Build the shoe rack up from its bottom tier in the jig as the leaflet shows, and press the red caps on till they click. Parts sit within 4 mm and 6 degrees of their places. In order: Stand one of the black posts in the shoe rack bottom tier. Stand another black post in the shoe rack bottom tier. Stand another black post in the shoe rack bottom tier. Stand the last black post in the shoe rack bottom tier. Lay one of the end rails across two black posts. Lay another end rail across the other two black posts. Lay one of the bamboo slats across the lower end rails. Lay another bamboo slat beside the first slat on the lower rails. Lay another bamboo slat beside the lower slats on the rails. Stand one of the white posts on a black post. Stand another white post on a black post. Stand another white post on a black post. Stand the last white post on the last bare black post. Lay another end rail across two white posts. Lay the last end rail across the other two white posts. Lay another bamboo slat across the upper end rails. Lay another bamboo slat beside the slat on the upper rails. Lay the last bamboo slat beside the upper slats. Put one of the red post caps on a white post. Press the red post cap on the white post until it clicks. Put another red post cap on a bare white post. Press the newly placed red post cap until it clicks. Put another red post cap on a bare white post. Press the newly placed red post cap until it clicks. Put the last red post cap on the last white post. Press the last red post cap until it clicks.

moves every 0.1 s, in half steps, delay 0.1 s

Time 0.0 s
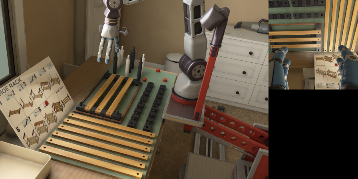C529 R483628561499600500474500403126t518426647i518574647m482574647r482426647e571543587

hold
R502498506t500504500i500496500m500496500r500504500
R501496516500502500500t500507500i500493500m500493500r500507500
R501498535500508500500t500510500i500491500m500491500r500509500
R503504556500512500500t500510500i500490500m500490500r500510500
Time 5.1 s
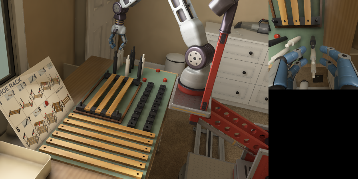C529 R489662682500600501403499525033t518475646i518524646m482524646r482476647e549545634

Re491484513
Re493486512
Re495488510
Re495490510
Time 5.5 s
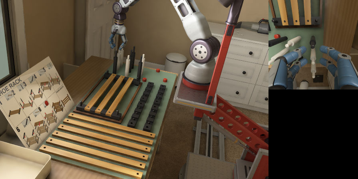C529 R489662682500600500403500525033t518475646i518524646m482524646r482476647e548542636

Re497490509
Re497492509
Re498492508
Re500494507
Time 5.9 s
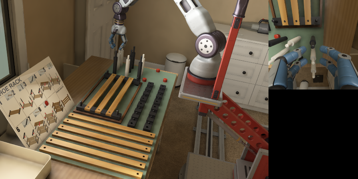C529 R489662682500600500403499525033t518475646i518524646m482524646r482476647e547540638

Re500496507
Re502498506
Re503500505
Re505502504
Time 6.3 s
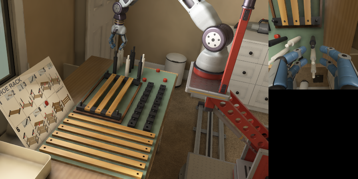C529 R489662682500600500403499525033t518475646i518524646m482524646r482476647e547539640

Re507504503
R502500499e507504500
Re507504500
hold
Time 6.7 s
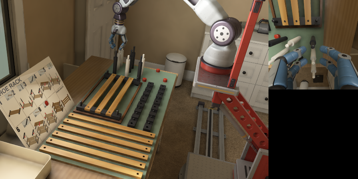C529 R489662682500600500403499525033t518475646i518524646m482524646r482476647e548539640

Re504502500
Re506504498
hold
R500498500
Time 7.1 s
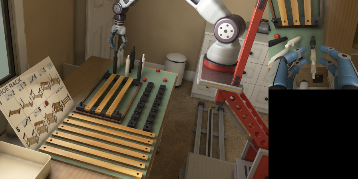C529 R489662682499600501403499525033t518475646i518524646m482524646r482476647e549540640

hold
hold
hold
hold
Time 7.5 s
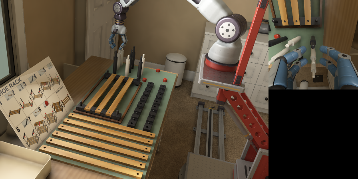C529 R489662682499600501403499525033t518475646i518524646m482524646r482476647e550540640

hold
R502510499
R503524501
R501546502
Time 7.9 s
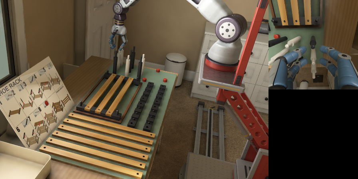C529 R489664682499600501403499525033t518475646i518524646m482524646r482476647e549541640

R500560500
R502566499
R502562499t500501500i500499500m500499500r500502500
R500548500t500505500i500495500m500495500r500505500
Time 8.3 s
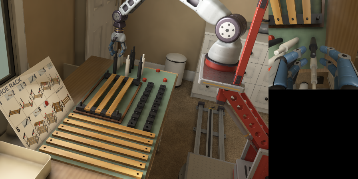C529 R489676682499600500403499525033t518475646i518524646m482524646r482476647e547548642

R500530500t500508500i500492500m500492500
R500512500t500504500i500495500m500495500r500505500
Rt500505500i500495500m500495500r500505500
Rt500499500i500501500m500496500r500505500
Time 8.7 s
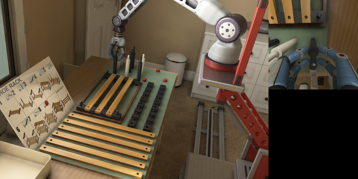C529 R489682682499600501403499525023t518481647i518519647m482518646r482481647e545554643

Rt500504499i500494498m500495498r500505498
Rt500511495i500483493m500487494r500513494
Rt500517493i500475489m500479490r500520490
Rt500518492i500474488m500481491r500518491
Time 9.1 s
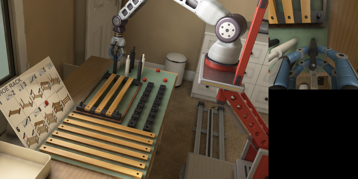C529 R489682682499600501403499525019t518483646i518518646m482508643r482492643e545554643

Rt500518492i500474488r500514493
R500498500
R500490500
R500476500
R500458496
